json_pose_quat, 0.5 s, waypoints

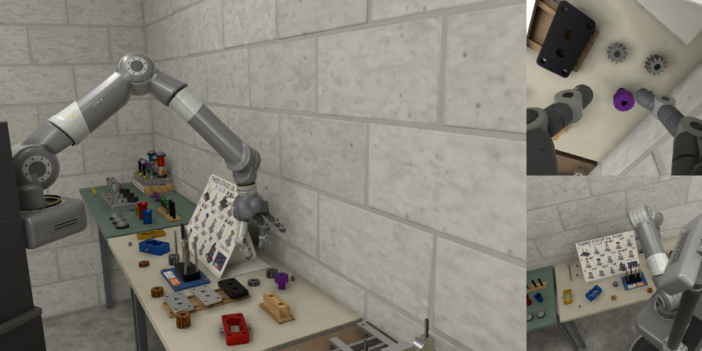R 467 -436 135, 8 -5 -99, 99 -6 9, 49, tips 0 -37 176, 30 124 157, 0 35 178, -30 124 157. Base. Camera -706 -1123 645, 86 47 -21, 48 -88 -3
{"arm": {"position": [0.467, -0.436, 0.135], "rotation": [0.049, 0.727, 0.684, 0.012], "gripper": 0.049, "thumb": [0.000, -0.037, 0.176], "index": [0.030, 0.124, 0.157], "middle": [0.000, 0.035, 0.178], "ring": [-0.030, 0.124, 0.157]}, "base": [0.000, 0.000, 0.000]}

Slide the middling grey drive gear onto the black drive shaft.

{"arm": {"position": [0.489, -0.482, 0.112], "rotation": [0.042, 0.493, 0.868, 0.030], "gripper": 0.050, "thumb": [0.000, -0.038, 0.176], "middle": [0.000, 0.036, 0.178]}}
